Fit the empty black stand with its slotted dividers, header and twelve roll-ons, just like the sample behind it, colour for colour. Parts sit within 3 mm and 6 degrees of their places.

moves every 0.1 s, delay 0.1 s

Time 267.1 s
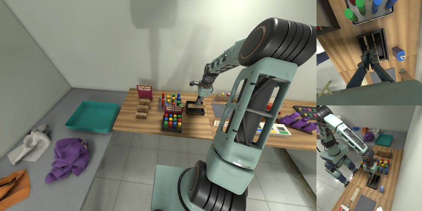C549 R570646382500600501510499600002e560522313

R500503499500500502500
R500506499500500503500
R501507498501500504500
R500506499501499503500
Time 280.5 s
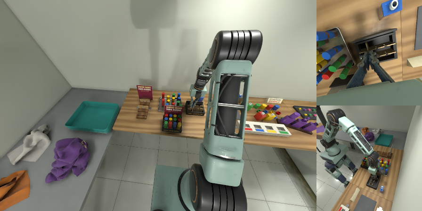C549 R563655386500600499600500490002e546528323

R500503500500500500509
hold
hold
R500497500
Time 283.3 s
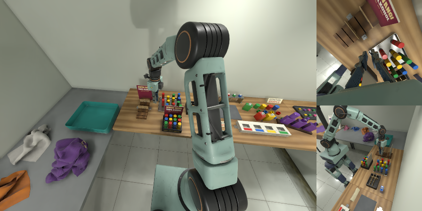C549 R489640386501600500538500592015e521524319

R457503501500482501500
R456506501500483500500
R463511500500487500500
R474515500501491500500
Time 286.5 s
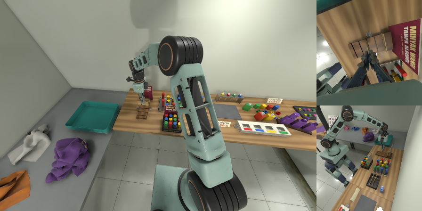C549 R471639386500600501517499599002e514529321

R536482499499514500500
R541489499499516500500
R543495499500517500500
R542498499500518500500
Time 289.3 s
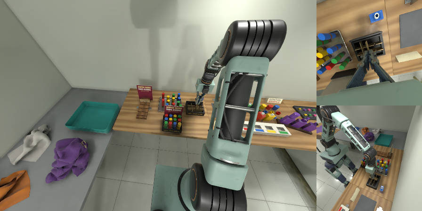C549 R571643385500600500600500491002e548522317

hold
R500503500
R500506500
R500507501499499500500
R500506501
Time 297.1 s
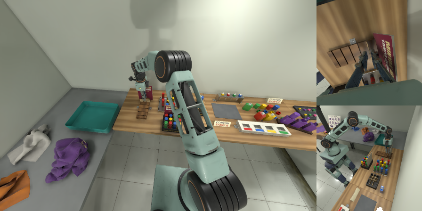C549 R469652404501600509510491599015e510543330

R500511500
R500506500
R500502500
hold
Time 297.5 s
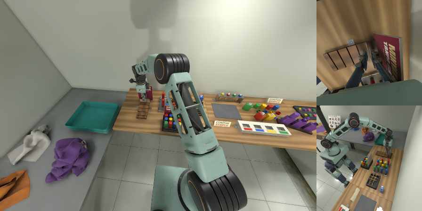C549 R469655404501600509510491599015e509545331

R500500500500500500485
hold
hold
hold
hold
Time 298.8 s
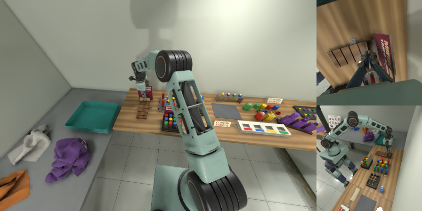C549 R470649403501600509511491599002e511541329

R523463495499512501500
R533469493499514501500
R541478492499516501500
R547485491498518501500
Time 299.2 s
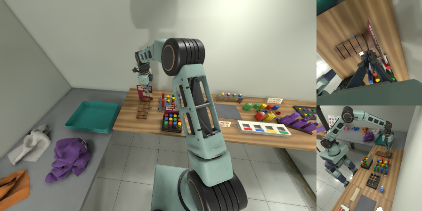C549 R481633402501600509532491594002e518529322

R549492491498519502500
R547497492498519502500
R546499491498518501500
R545500491499518501500
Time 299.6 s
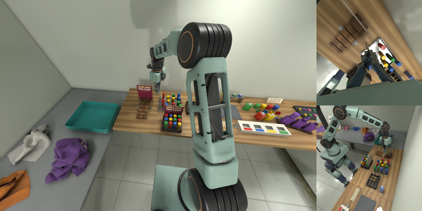C549 R501629398500600506557495582002e527522317

R544500492499519501500
R543500492498519500500
R543500492498519500500
R543500492499518501500
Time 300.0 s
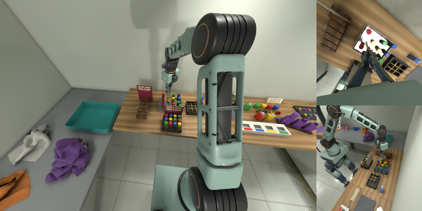C549 R521629395501600504578497563002e533519314

R544500492499518501500
R544500492499519500500
R545500491499519500500
R547500491499519500500
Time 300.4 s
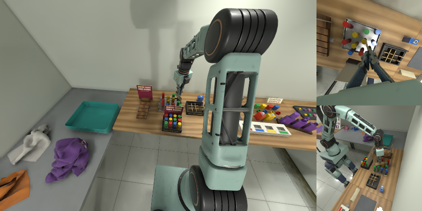C549 R540630391500600503592498539002e539517312

R549501491499518501500
R550503490498518500500
R551507490498517500500
R550512491499517500500
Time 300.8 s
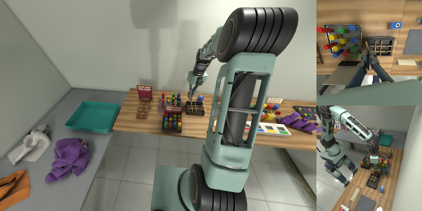C549 R558630388500600501599500515002e544517312

R542519492500514500500
R530524495500510499500
R515522497500506499500
R506517499500504500500
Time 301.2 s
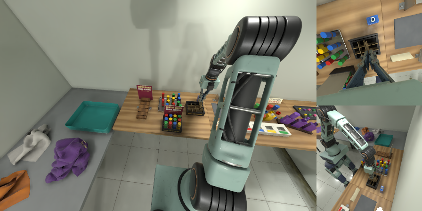C549 R577639385500600500600500493002e552522316

R501509499
R500503500
hold
hold
R500503500500499499500
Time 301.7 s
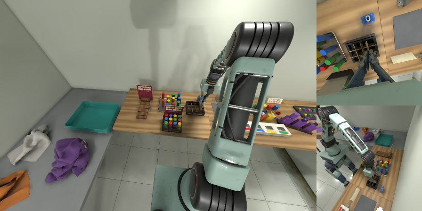C549 R578642385500600500600500491002e552523317

R500506500499499499500
R500507500
R500506501499500499500
R500507500
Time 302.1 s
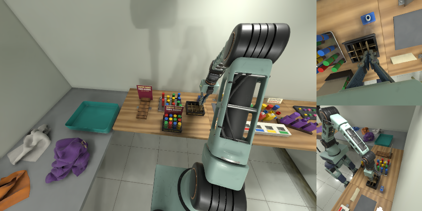C549 R578644385501600499600499492002e552524318

R499508500
R500508500
R500507500
R500506500
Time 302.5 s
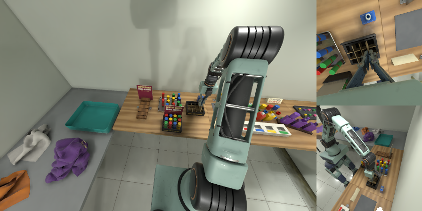C549 R578647385501600499600498492002e552525319

R500505500
R500503499
R500502498
hold
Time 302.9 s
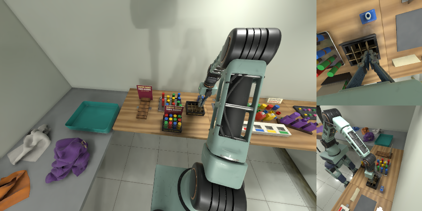C549 R578650384501600499600499492002e552526320

hold
hold
hold
R500503499
R500506499500500501500
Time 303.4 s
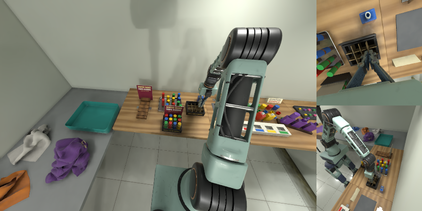C549 R578650384501600499600499492002e552526320

R500507499
R500506500
R500506500
R500507501
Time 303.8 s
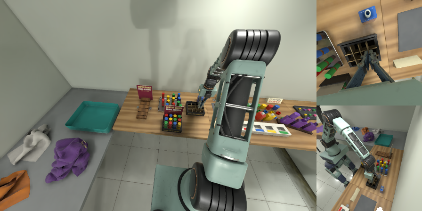C549 R578653384500600499600499492002e553527321

R500507501e497503504
R500506501
R500504500
R501502500500500500510
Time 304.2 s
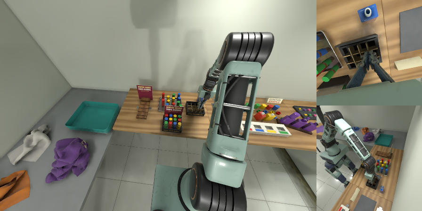C549 R578655384500600499600499492002e553529323

R501502500500500500509
hold
R500500500
R500499500
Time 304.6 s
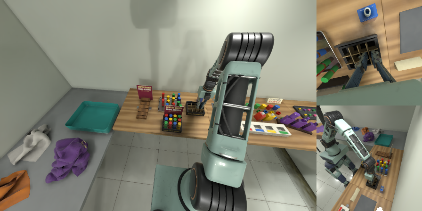C549 R578656384500600499600499492015e553529323

R500492500
R499482500
R498470501501500500500
R497461501502500500540
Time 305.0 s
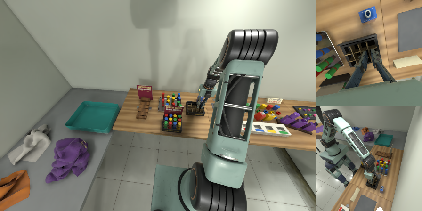C549 R577651384501600499600499492015e552527321

R493454502502500500540
R487452503502500500540
R479457506502500500540
R473464508502500500540
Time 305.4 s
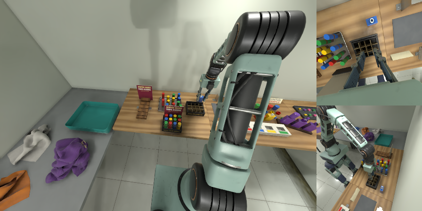C549 R573631385501600503600499492039e549518312

R467472510502501500540
R462479511502501500540
R456488512503500500540
R452494513503500500540
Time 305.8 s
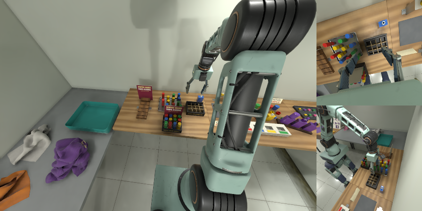C549 R556619390501600508600499491103e540513306

R449498514503500500535
R449500515504500500500
R449500514504500500500
R449500514504500500500
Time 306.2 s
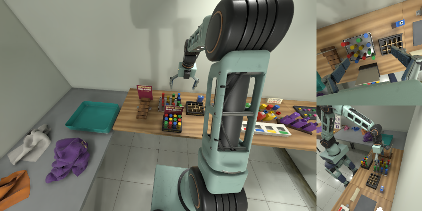C549 R537619395502599512600499491138e534513307

R449500515504500500500
R449500514504500500500
R449500514504500500500
R449500514504500501500
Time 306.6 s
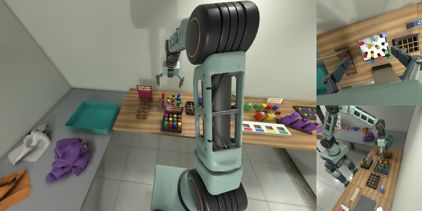C549 R514619401502598517600499490138e526515309

R449500515504500501500
R450500514503500500500
R450500513503500500500
R449501514503500500500
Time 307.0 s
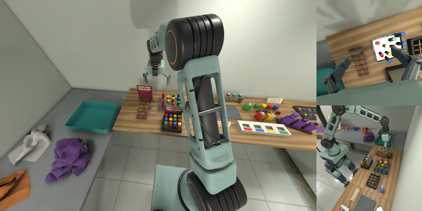C549 R492619407502598522599500490138e516520312

R454502513503500500500
R459503512
R472504508502500501500
R482504505
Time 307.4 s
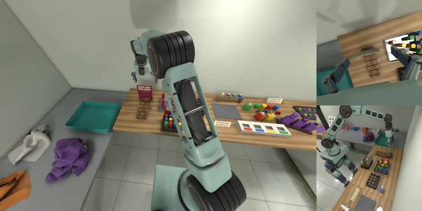C549 R473620412503597525599500490138e506528316

R492502502
hold
hold
hold
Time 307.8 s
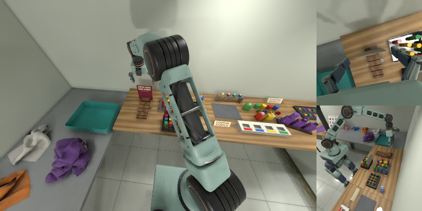C549 R470621413502597526599501490138e503530317

R501506499501499500500
R501512499502499500500
R501519499
R501522499501500499500
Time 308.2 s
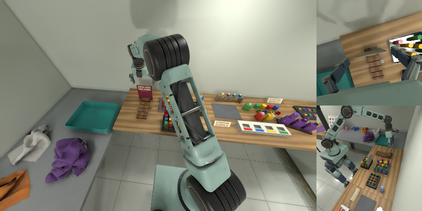C549 R471624412502596527600501490138e503530317

R501520500
R500514500
R500507500
R500504500
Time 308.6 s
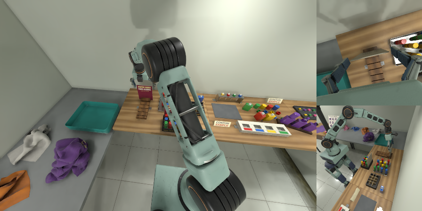C549 R471632412503596528600500490138e502532318

hold
R500501500
R500500500500500500467
hold
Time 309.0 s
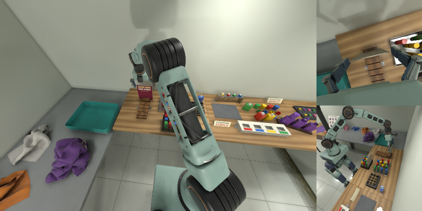C549 R471632412503596528600500490138e502532318

hold
hold
hold
hold
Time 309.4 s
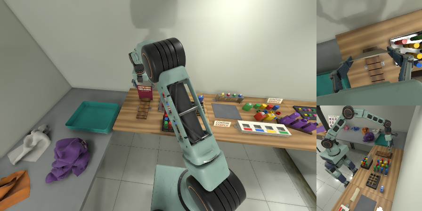C549 R471632412503596528600500490120e502532318

R500499500
R500494500
R500487500
R500476500
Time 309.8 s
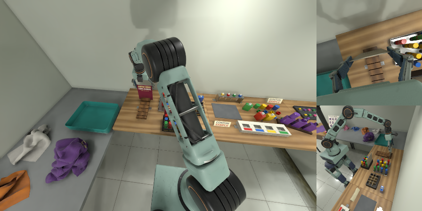C549 R471631412503596528600500490120e502532318

R503468499
R511464498
R520466496
R532472494
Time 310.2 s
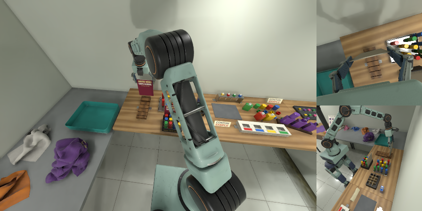C549 R474617412503596528600500491120e505527315

R542480493
R549488492499500500500
R551493492
R552497492
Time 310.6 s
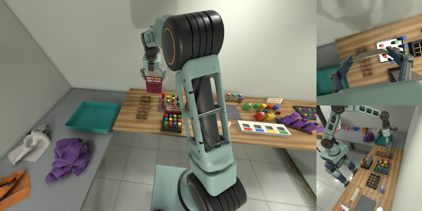C549 R492609409502596528600500491120e514519309

R552499492
R553500491
R552500491499500500500
R552500491
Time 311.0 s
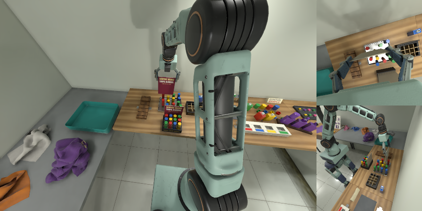C549 R518609405502596527600501491120e527512304

R552500492499500499500
R552500492
R552500491
R552500491
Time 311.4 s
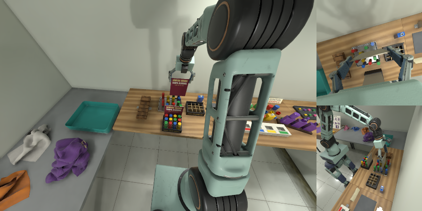C549 R540609402502596527600500491120e535510301

R552502491499500500500
R551504492
R549508492
R541512493500500499500
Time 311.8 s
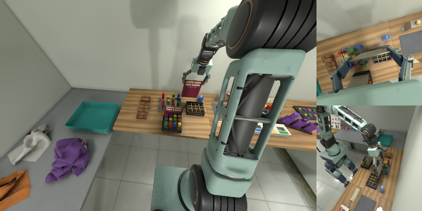C549 R562611398502597526600500491120e543510301

R530515495
R517516497
R507514499
R502508500
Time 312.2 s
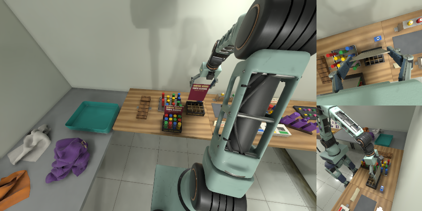C549 R571617397502597526600500491120e546512303

hold
hold
hold
R500503499500500501500
R501506498500500502500
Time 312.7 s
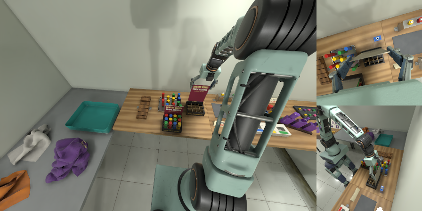C549 R571618397502597526600500491120e547512303

R502507498
R501506499501500501500
R500507500
R500507500500500501500
